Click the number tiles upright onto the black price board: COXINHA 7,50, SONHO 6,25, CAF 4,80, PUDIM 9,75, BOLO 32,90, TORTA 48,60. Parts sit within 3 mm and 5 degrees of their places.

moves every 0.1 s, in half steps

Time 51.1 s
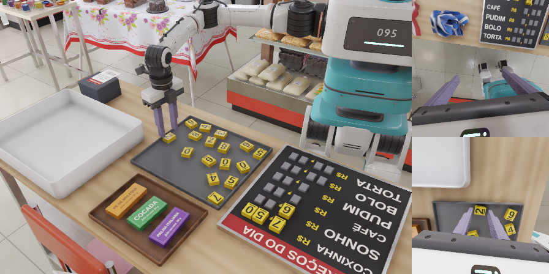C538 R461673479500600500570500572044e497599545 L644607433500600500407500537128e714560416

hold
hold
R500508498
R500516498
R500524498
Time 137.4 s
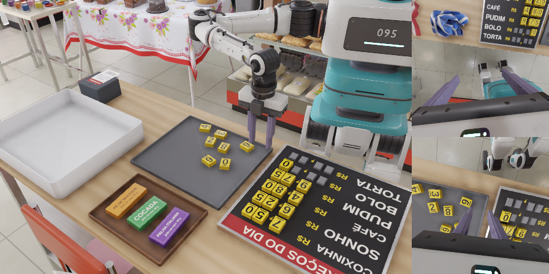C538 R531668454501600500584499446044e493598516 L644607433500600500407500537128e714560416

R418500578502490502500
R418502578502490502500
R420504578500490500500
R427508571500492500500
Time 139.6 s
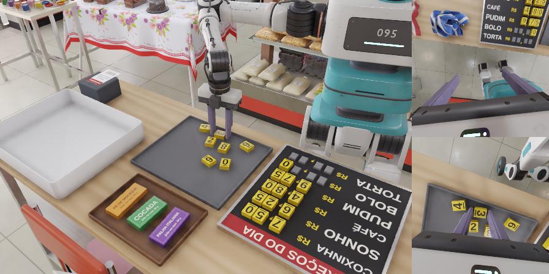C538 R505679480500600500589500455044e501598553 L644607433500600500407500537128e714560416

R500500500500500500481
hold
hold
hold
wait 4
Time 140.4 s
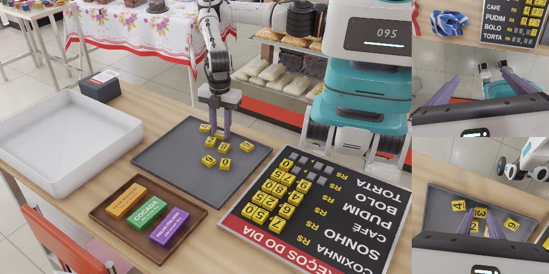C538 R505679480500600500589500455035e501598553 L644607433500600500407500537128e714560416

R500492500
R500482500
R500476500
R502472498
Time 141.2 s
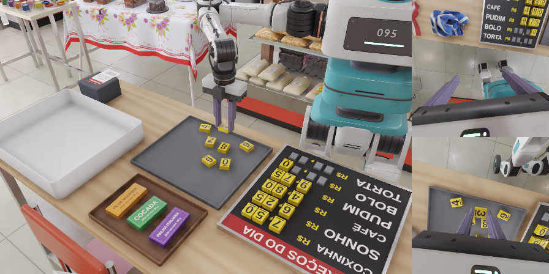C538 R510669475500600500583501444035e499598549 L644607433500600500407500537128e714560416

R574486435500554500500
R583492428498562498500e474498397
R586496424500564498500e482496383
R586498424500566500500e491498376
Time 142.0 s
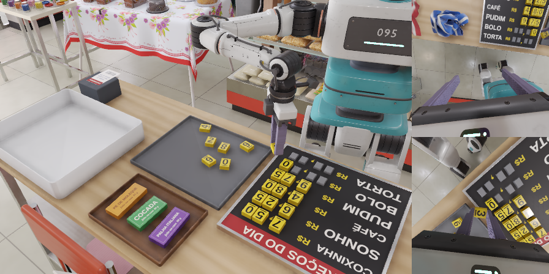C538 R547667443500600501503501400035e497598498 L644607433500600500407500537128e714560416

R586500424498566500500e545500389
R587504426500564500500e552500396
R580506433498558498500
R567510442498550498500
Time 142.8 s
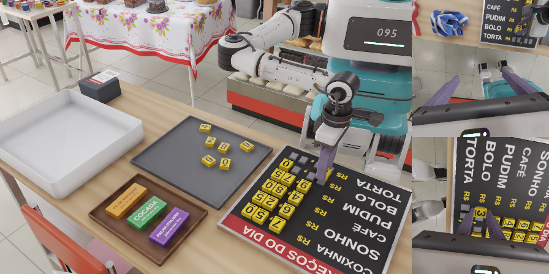C538 R573670420500600500440500420035e514600467 L644607433500600500407500537128e714560416

R500508500
hold
hold
hold
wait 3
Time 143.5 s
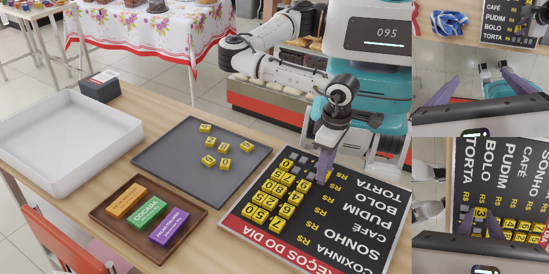C538 R573671420500600500440500420035e514601467 L644607433500600500407500537128e714560416

R498508500
R496516503
R498518502
R500516500
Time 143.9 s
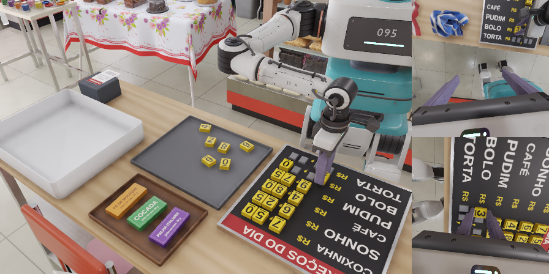C538 R572674420500600500440500420035e514602468 L644607433500600500407500537128e714560416

R500516500
R500518500
R498520500
R498526500
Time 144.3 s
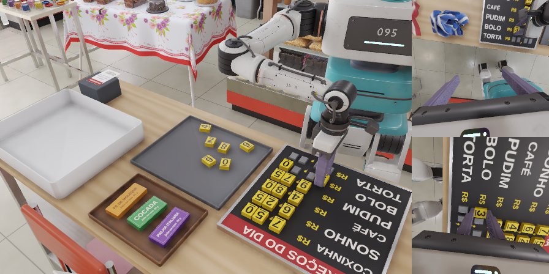C538 R572676420500600500440500420035e514603468 L644607434500600500407500537128e714560416

R498532500
R498536500
hold
R498532500
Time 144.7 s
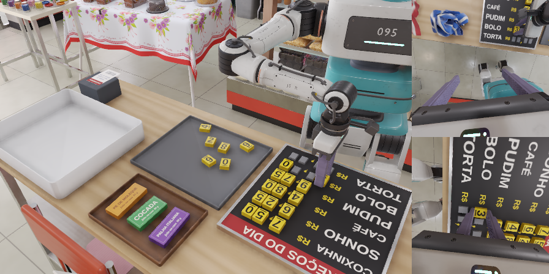C538 R572676420500600500440500420035e514604467 L644607434500600500407500537128e714560416

R498522500
R498512500
R498504500
R498498500
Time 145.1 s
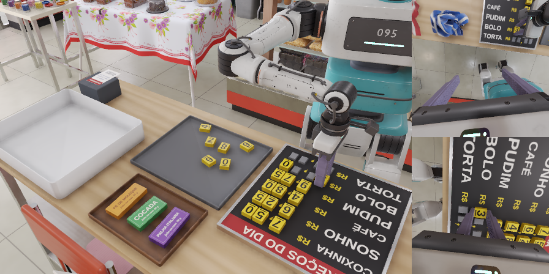C538 R572676420500600500440500420035e514604468 L644607433500600500407500537128e714560416

R498496500
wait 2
R498498500500500500510
R498498500500500500506
R498500500
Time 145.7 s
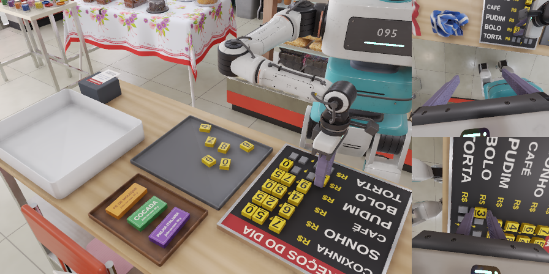C538 R572676420500600500440500420045e514604468 L644607433500600500407500537128e714560416

hold
hold
hold
hold
hold
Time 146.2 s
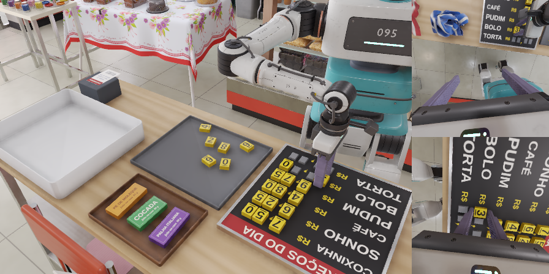C538 R572676420500600500440500420041e514604468 L644607433500600500407500537128e714560416

R500490500
R500482500
R500476500
R498474500500502500503
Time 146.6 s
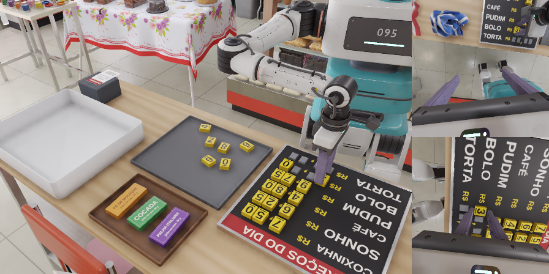C538 R572673420500600500440500420041e514602468 L644607433500600500407500537128e714560416

R493478505500510500500e495482505
R484484512500520500500
R465488523500538500500
R448490533500554500500
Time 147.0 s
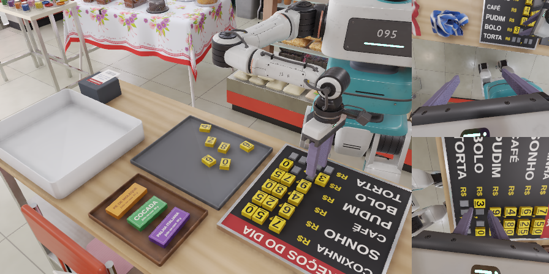C538 R566669424500600500424500436044e510600472 L644607433500600500407500537128e714560416

R435492543500568500500
R428496548502578500500
R424500549502580500500
R424500549500580500500e463492582
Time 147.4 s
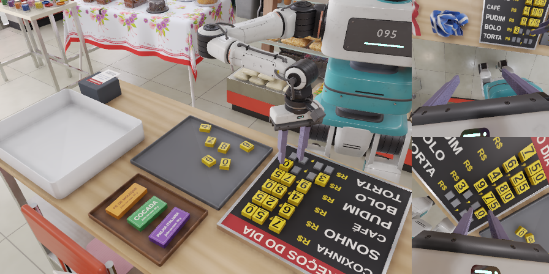C538 R550668434500600499401500489044e500600488 L644607433500600500407500537128e714560416

R424500551500580500500
R424500551502582500500
R424500549502582500500
R426500549502580500500
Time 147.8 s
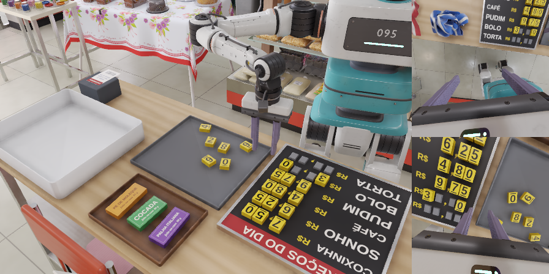C538 R533668446501600499413501550044e494599508 L644607433500600500407500537128e714560416

R426500551502580502500
R424500551500580502500
R424500549500580500500
R424502549500582500500
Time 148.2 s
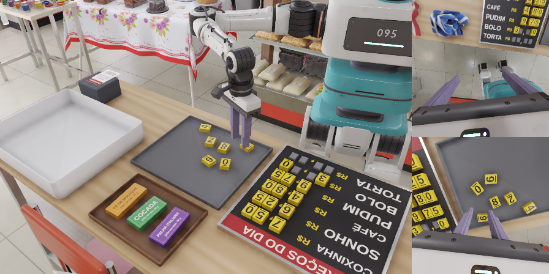C538 R516668457501600499459501591044e494599527 L644607433500600500407500537128e714560416

R424502549502582502500
R426504549502578502500
R434508545500572500500
R443510538500562500500
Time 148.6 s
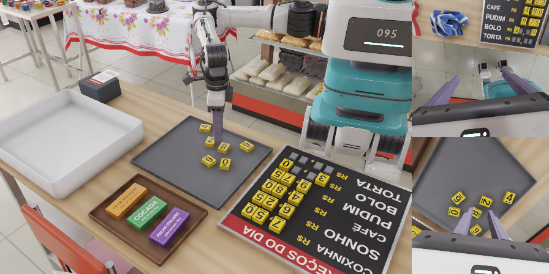C538 R501669467500600499516500599044e496599541 L644607433500600500407500537128e714560416

R459512526500542500500
R476514515500524502500
R489514508500512502500
R496512503
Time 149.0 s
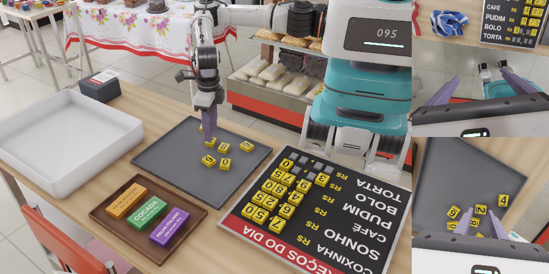C538 R496672470500600500533501594044e498599546 L644607433500600500407500537128e714560416

R500508500
hold
hold
hold
hold
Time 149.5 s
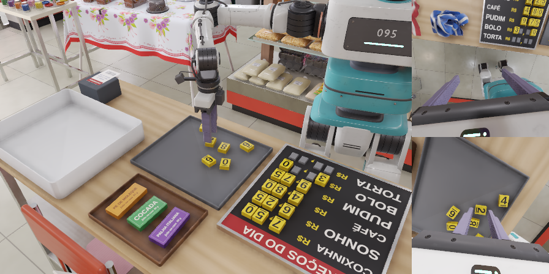C538 R496672470500600500533500594044e498599545 L644607433500600500407500537128e714560416

R500508500
R500516500
R500524500
R500526500
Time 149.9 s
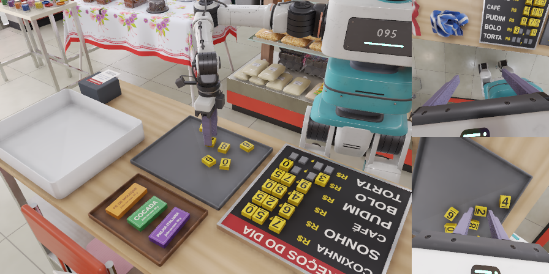C538 R496677470500600500533500595044e497599545 L644607433500600500407500537128e714560416

R500520500
R500512500
hold
hold
R498500500500500500481
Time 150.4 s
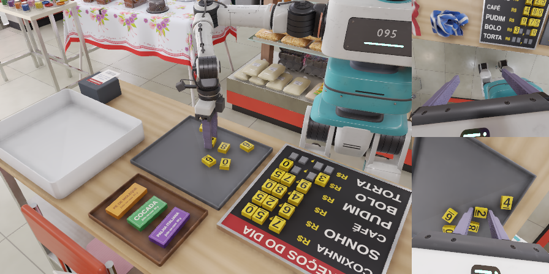C538 R496679470500600500533500594044e497599545 L644607433500600500407500537128e714560416

hold
hold
hold
hold
hold
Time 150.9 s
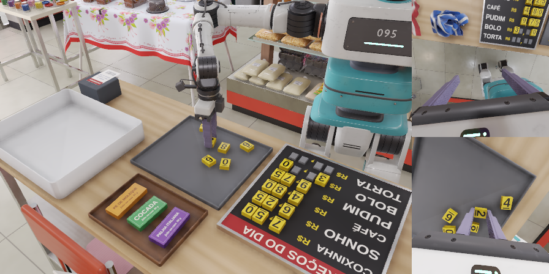C538 R496679470500600500533500594035e497599545 L644607433500600500407500537128e714560416

R500492500
R500482500
R502476500
R502472500500498500500
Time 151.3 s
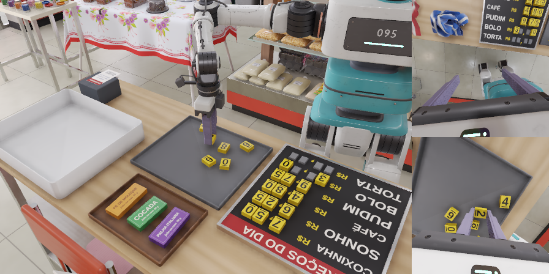C538 R496675470500600500533501595035e498599545 L644607433500600500407500537128e714560416

R507470495500492500500
R517470490502480500500
R533474479502462500500
R548478467500446500500
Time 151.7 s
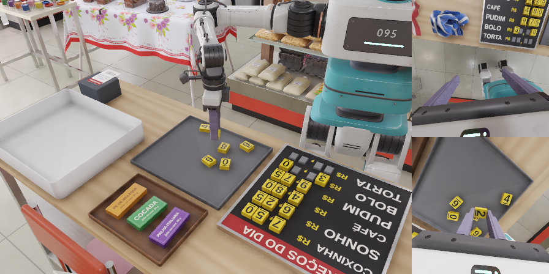C538 R500669468500600500517500599035e497599543 L644607433500600500407500537128e714560416

R559484460500432500500e486498456
R567490457500422498500e486496443
R571496456500420498500e487498437
R570500454500420500500e489500435
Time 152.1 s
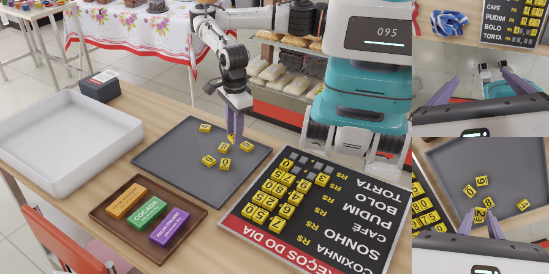C538 R516667457500600500454500589035e494599531 L644607433500600500407500537128e714560416

R570500454500420500500e492500430
R570500454500420498500e498500426
R568500454500420498500e502500425
R568500454500420498500e506500425
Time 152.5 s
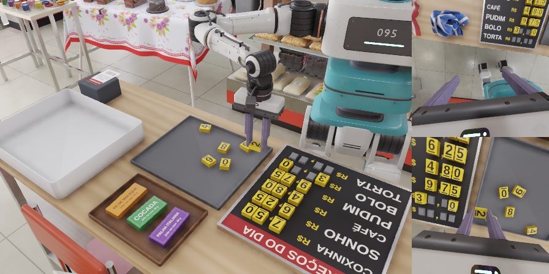C538 R532667447500600500410500545035e494598514 L644607433500600500407500537128e714560416

R571500456498418500500e511500422
R571500456498418500500e517500421
R570500454500420498500e521500420
R570500454500420498500
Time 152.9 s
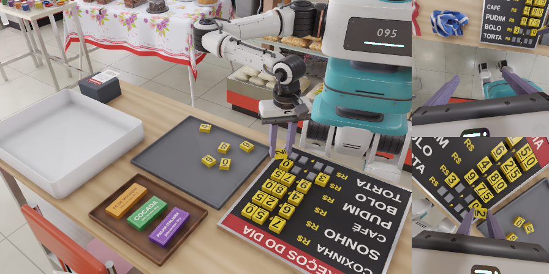C538 R548667437500600500401500483035e497598496 L644607433500600500407500537128e714560416

R569502456500420500500
R567504457498420500500
R563506459498428498500
R554510464498438498500
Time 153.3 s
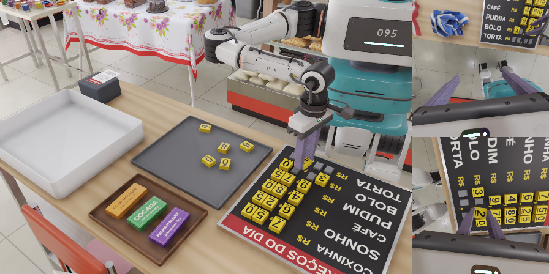C538 R562668428500600500427501432035e505600479 L644607433500600500407500537128e714560416

R537512475498456500500
R522514485500474500500e513500480
R509514495500488498500
R502512500
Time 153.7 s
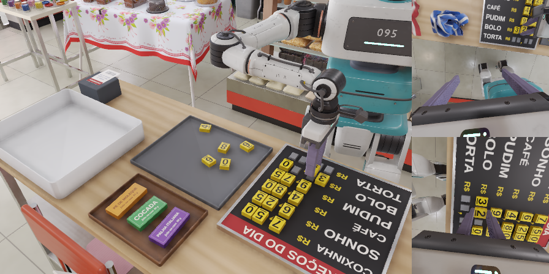C538 R566671425501600500440501420035e509600473 L644607433500600500407500537128e714560416

hold
R500502500
hold
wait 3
R500500500500500502500
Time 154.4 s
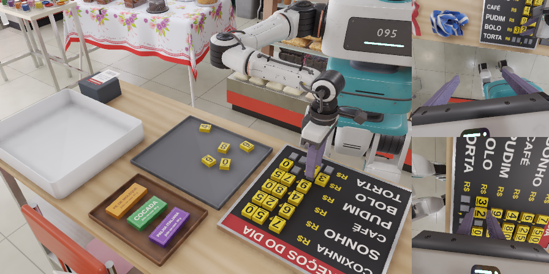C538 R566671425501600500440500420035e509601474 L644607433500600500407500537128e714560416

hold
hold
hold
R498508500
R498516500
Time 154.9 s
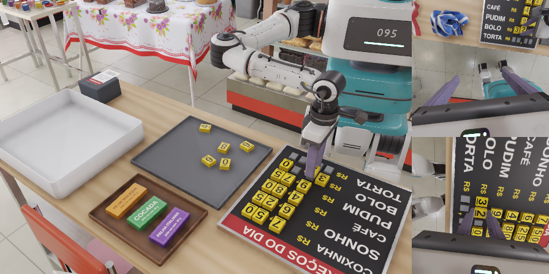C538 R566672425500600500440500420035e509601473 L644607433500600500407500537128e714560416

R498518500
R500516500
R500518500
R502518500
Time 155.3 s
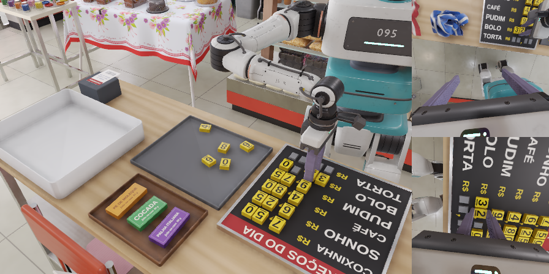C538 R566676425500600500440500420035e509603473 L644607433500600500407500537128e714560416

R500518500
R500526500
R500530500
R498534500
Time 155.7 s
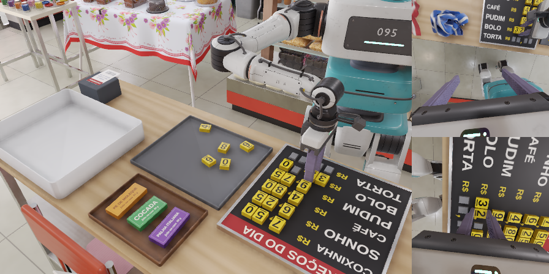C538 R566676425500600500440500420035e509604473 L644607434500600500407500537128e714560416

R498534500
R498532500
R498522500
R498512500
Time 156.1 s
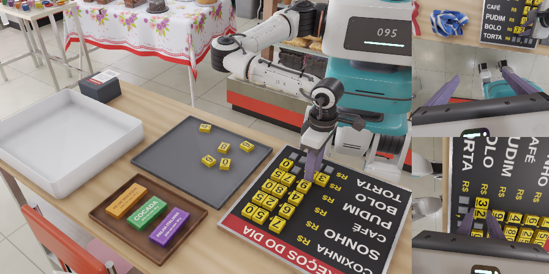C538 R566676425500600500440500420035e509604473 L644607433500600500407500537128e714560416

R498504500
R498498500
R498496500
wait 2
R498498500500500500510
R498500500500500500506
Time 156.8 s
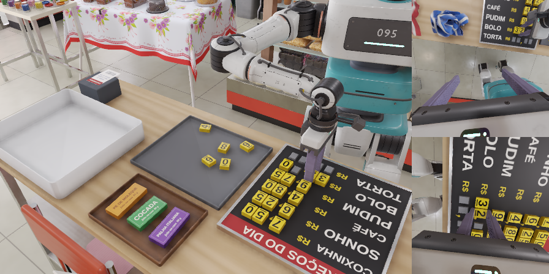C538 R566676425500600500440500420035e509604474 L644607433500600500407500537128e714560416

hold
hold
hold
hold
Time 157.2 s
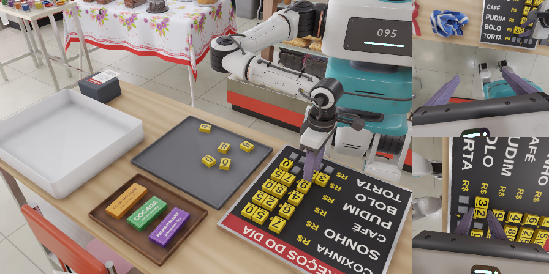C538 R566676425500600500440500420041e509604474 L644607433500600500407500537128e714560416

R502490500
R502482500
R500476500
R498472500500500500503
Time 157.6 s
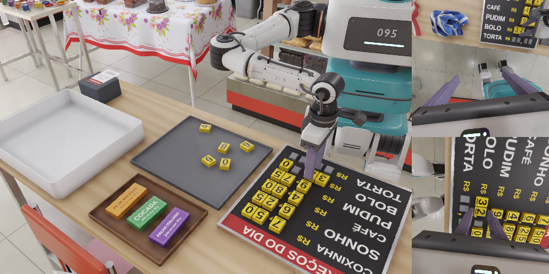C538 R566672425500600500440500420041e509602474 L644607433500600500407500537128e714560416

R493476505500508500500
R486484514500518500500
R471490526500534500500e476488534
R457490538500552500500
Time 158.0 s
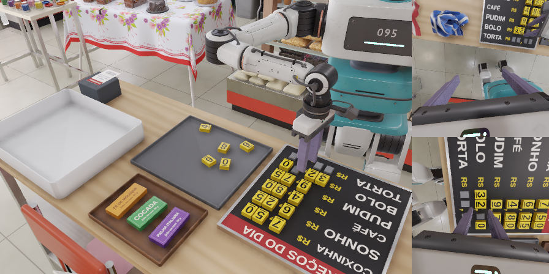C538 R561668429500600499425500434044e506600478 L644607433500600500407500537128e714560416

R448494550502564500500
R441496555502572500500
R437498557500576500500
R437500557500576500500
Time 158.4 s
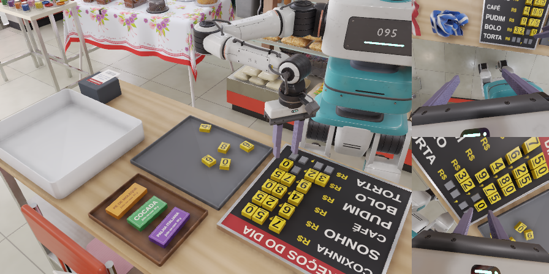C538 R548667441500600499401500484044e498600495 L644607433500600500407500537128e714560416

R439502557502574500500
R439500555502574500500
R437502555502576500500
R439504557502574500500
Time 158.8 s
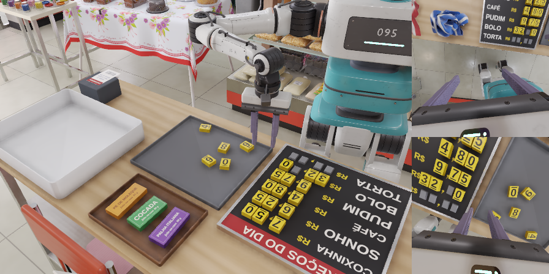C538 R534668454501600499409501541044e494600515 L644607433500600500407500537128e714560416

R445508552502568502500
R453510543500558502500
R468512529500540500500
R480514517500524500500
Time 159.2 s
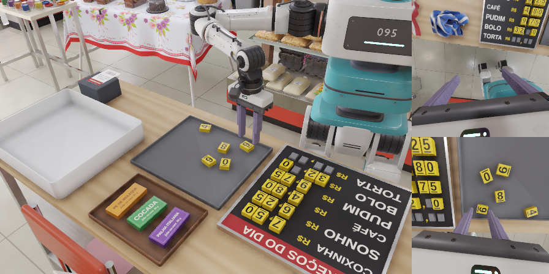C538 R525670462500600499431501572044e494600530 L644607433500600500407500537128e714560416

R491514507
R498512502
R500508500
hold
